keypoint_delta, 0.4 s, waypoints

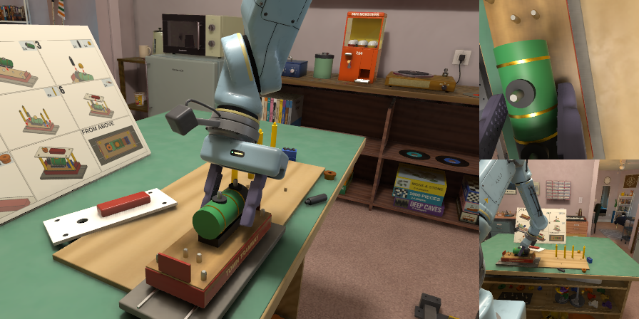R -26 217 398, -23 87 -44, -89 0 45, 45. Camera 295, 1 36 93, 100 -4 0

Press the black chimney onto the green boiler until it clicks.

R500498499499500500499500500
